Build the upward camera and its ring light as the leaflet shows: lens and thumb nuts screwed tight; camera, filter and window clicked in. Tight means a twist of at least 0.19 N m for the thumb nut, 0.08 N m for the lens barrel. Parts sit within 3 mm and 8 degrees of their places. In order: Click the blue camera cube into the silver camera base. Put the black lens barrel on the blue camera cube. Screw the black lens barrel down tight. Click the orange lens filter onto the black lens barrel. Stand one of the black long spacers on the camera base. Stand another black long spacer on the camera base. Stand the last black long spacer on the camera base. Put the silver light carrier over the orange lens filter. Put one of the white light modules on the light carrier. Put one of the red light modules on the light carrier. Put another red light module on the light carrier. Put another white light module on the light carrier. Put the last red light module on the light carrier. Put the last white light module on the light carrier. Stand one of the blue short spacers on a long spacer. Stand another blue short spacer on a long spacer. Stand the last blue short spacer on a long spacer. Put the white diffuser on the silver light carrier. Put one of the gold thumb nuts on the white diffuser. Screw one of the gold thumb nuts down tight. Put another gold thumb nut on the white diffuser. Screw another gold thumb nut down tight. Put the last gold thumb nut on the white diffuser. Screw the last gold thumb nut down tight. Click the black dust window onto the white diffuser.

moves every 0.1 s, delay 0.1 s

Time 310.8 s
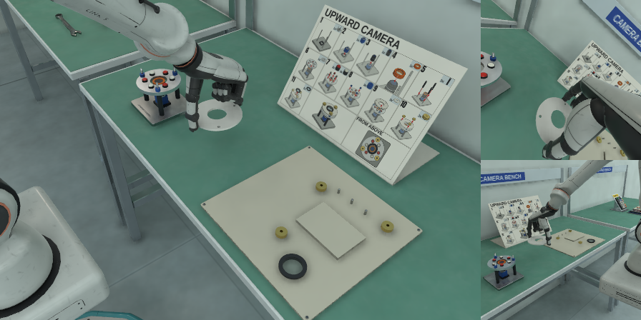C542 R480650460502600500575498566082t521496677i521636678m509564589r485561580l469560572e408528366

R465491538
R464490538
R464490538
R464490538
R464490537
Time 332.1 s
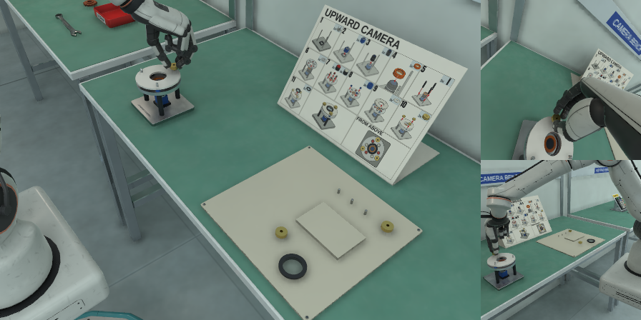C542 R452647510500600502599500511010t521551676i533583678m508582677r486560582l470559574e405547407

R498504499498540500500
R498504500498539501500t501503500i500499500
R499504500499535501500
R499504500499532501500
R500505499499527502500
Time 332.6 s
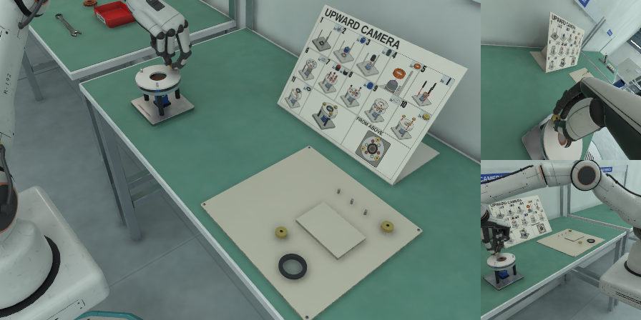C542 R452647511502600502582500442009t520552676i534582677m508582677r486560582l470559574e407569425

R501504499499524502500
R501503498499519501500
R500504498499512501500
hold
hold
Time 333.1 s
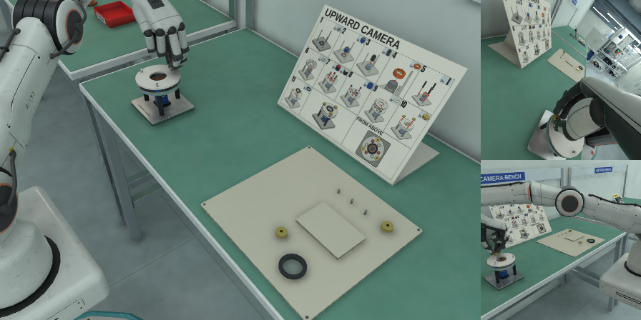C542 R452647511501600501556500417009t520552676i533582677m508583677r486560582l470559574e411588433

hold
R500504498500500501500m500499500
R500504498500499501500t502498500i500503500m500503500r500499503l501499502
R500503498499492501500t502492501i500507501m500507501r500498509l500499505
R500502499499485501500t502490501i500509501m501509501r500497509l501498509
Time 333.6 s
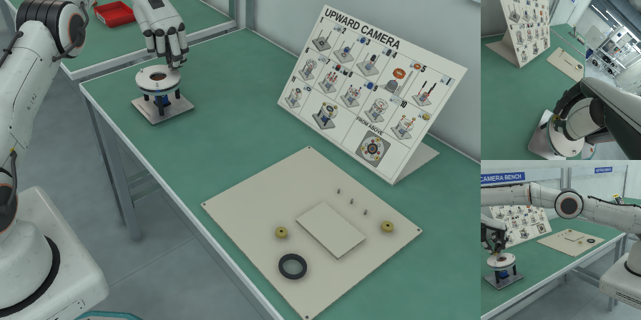C542 R452647511501600501558500418012t519551676i533584677m508584677r486559584l470558576e410585432

R499500499500478501500t502490501r500500505
R498497498500474501500r500500503l500498504
R496496497501470500500t500499500r500500503l500499502
R497497498501466500500
R497498497500463500500
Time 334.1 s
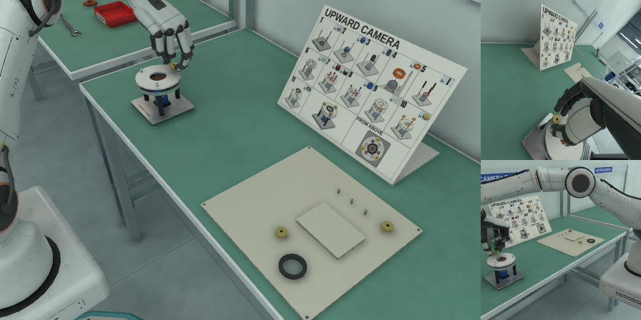C542 R452647511501600500588500453030t521541677i533592678m509592678r486557593l470555584e406560420

R498498497500460500500
R498498497501458501500
R500497497501457501500
R501498497501457500500
R500499498501455500500
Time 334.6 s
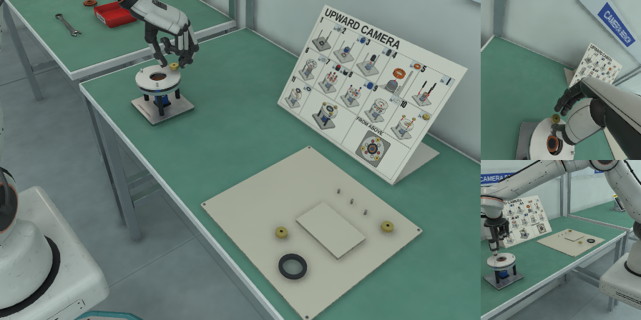C542 R452646510500600499596500528029t521541677i533592678m509592678r486557594l470555585e406542400

R501498498501459501500
R501498498501466501500
R500499498502472501500
R500499498502477501500
R500499498501481501500
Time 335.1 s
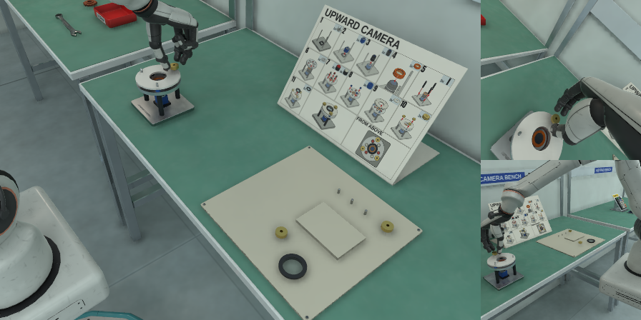C542 R452647510501600499558500582029t521541677i533592678m509592678r486557594l470555585e410537391

R500498499501484501500
R500499499501485501500
R501499498501486501500
R501499499501485501500
R500498499501485501500
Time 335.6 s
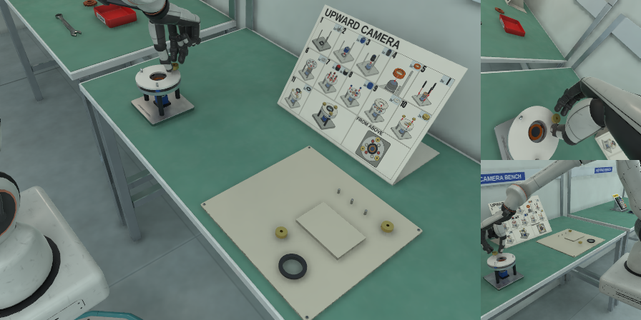C542 R452647510501600499531500595029t521541677i533592678m509592678r486557594l470555585e413538391

R500498499501484501500
R501499499501483501500
R501499499500481501500
R501499499500478501500
R500499499501474501500
